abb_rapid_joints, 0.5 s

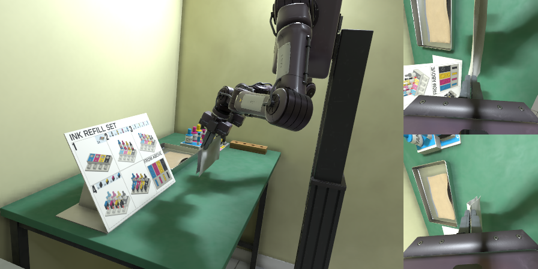R joints -10 35 -48 123 15 -77 -47, 337 -107 176, 36 0 -93, -93 0 -36, 2. L joints -12 35 -46 123 12 -76 133, 337 106 177, 35 0 -93, -93 1 -35, 2. Torso joints 945. Base. Camera -25 1148 499, 33 -91 -25, -93 -36 9
T_ROB_R: MoveAbsJ [-10.2,35.1,-48.0,122.6,14.8,-76.8,-47.4], vmax, fine, tool0;
T_ROB_R: g_MoveTo 2.5;
T_ROB_L: MoveAbsJ [-11.7,34.7,-45.8,123.0,12.2,-76.5,132.7], vmax, fine, tool0;
T_ROB_L: g_MoveTo 2.4;
Set_torso [945.3];
Set_base [0.0,0.0,0.0];

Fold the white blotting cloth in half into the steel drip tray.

T_ROB_R: MoveAbsJ [-9.0,35.4,-49.6,122.5,15.4,-77.3,-46.8], vmax, fine, tool0;
T_ROB_R: g_MoveTo 0.0;
T_ROB_L: MoveAbsJ [-12.7,34.7,-44.7,123.2,11.9,-75.9,132.3], vmax, fine, tool0;
T_ROB_L: g_MoveTo 1.2;
Set_base [6.0,-59.3,0.0];
